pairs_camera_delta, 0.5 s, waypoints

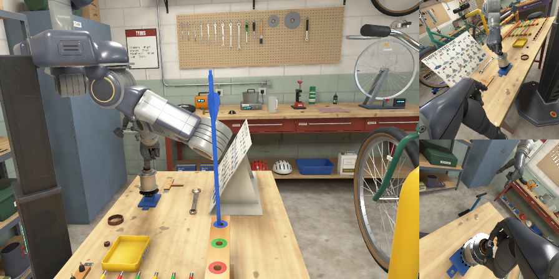R -241 110 1136, 2 97 26, -23 -25 94, 3, tips 15 34 106, 18 59 108, 7 45 62, -10 43 56, -22 42 51. L -377 -12 1395, -12 99 5, -80 -13 59, 71, tips 15 12 123, 15 -104 124, 6 -44 74, -10 -40 66, -21 -39 60. Base. Camera 1393, -3 -97 -26

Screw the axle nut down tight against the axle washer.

R: position x=+1 y=+0 z=+0 rotation rx=+0.0 ry=+0.4 rz=-0.6 grip=+7 thumb thumb_x=+0 thumb_y=-5 thumb_z=+1 index index_x=+0 index_y=+5 index_z=+0 middle middle_x=+0 middle_y=+0 middle_z=+0 ring ring_x=+0 ring_y=-1 ring_z=+0 little little_x=+0 little_y=+0 little_z=+0 | L: grip=-1 thumb thumb_x=+0 thumb_y=+0 thumb_z=+0 index index_x=+0 index_y=-2 index_z=+0 middle middle_x=+0 middle_y=+0 middle_z=+0 ring ring_x=+0 ring_y=+0 ring_z=+0 little little_x=+0 little_y=+0 little_z=+0 | base forward=+0 left=+0 turn_left=+0.0
